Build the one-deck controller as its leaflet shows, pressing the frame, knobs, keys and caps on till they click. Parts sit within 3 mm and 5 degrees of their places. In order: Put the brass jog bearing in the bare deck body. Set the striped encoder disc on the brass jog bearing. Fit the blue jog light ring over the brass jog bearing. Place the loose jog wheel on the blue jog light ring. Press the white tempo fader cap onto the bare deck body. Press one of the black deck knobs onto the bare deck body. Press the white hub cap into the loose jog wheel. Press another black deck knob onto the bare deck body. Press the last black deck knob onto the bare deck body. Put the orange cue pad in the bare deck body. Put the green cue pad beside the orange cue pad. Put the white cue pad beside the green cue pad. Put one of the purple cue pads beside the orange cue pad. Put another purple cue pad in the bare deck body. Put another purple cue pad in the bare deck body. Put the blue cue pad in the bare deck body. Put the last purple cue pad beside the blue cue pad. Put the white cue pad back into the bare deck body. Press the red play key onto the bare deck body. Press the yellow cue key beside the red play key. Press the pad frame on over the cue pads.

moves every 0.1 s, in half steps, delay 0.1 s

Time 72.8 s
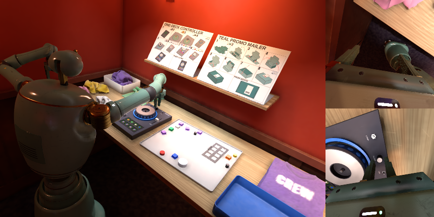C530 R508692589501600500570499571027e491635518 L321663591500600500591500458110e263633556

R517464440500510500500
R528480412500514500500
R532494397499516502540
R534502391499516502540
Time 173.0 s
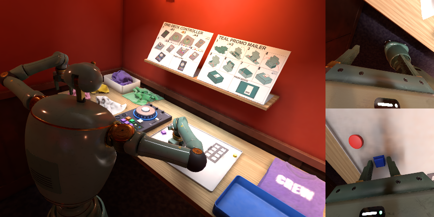C530 R539707473500600500572500570035e547646401 L355663552500600500591500459110e297634516

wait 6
R501500498
hold
R499500497
hold
hold
R500494500
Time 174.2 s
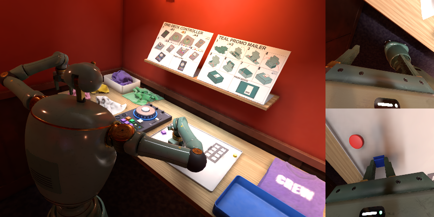C530 R539707473500600500572500570025e547646401 L355663552500600500591500459110e297634516

R497488501
R490474509
R477462521500498500500
R454464542
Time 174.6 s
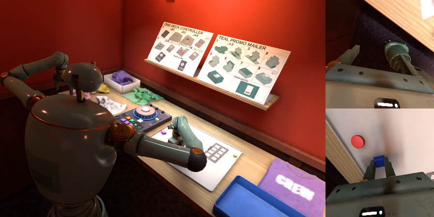C530 R538705474500600500572500570025e547645402 L355663552500600500591500459110e297634516

R435474561500498500500e517464578
R425482570e514460596
R425484570502498501500e506464599
R425486570502498501500
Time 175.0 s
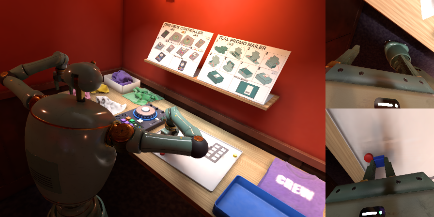C530 R526699485501600500571500571025e550639417 L355663552500600500591500459110e297633516

R425484571
R423484571502498501500
R423484571
R425486571501498503500
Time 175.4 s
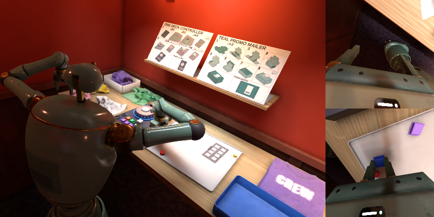C530 R510696500501600500570499572025e549633439 L355663552500600500591500459110e297634516

R425486571501498503500
R425486571502498501500
R426486568502498501500
R435488562
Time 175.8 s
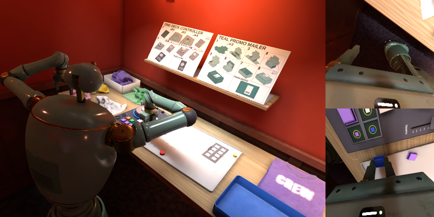C530 R494693515500600500569500573025e541630460 L355663552500600500591500459110e297634516

R445494552
R463504535
R480514518
R495518507
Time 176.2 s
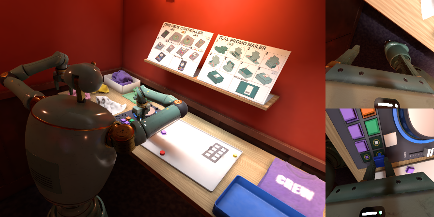C530 R482692526500600500568500573025e532630473 L354663552500600500591500459110e297634516

R499514502
R500508500
R500504500
R501502498
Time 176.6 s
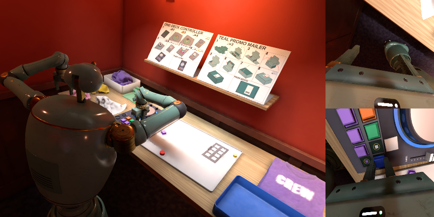C530 R481695527499600501568500573025e532632475 L355663552500600500591500459110e297634516

hold
hold
hold
R500504500
R499510497
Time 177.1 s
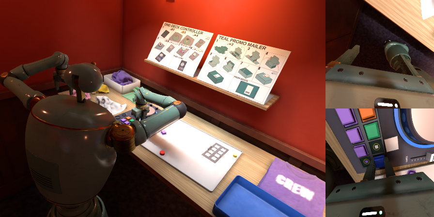C530 R481695527500600501568500573025e532632474 L355663552500600500591500459110e297634516

R499514497
R501512498
R500508500
R500504500
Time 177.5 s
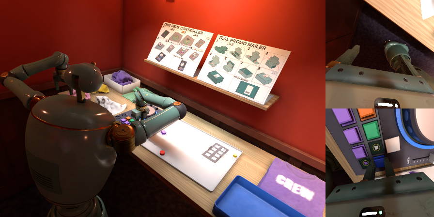C530 R481698527500600501568500573025e532633475 L355663552500600500591500459110e297634516

hold
hold
R498502499502500501514
R498502499502500501508
hold
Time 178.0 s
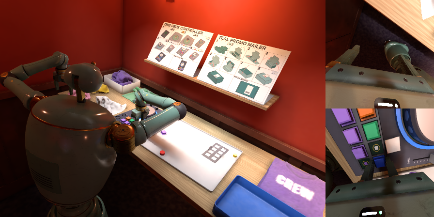C530 R481699527499600501568500573038e532634475 L355663552500600500591500459110e297634516

hold
R501498498
hold
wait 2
R500494500
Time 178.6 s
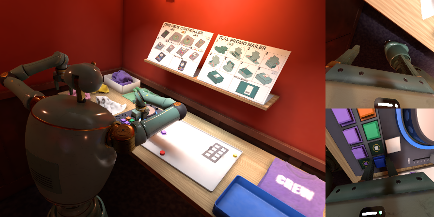C530 R481699527499600501568499573033e532634475 L355663552500600500591500459110e297634516

R502488501
R511476500500506500500
R526466499500514500500
R554470500500522500500
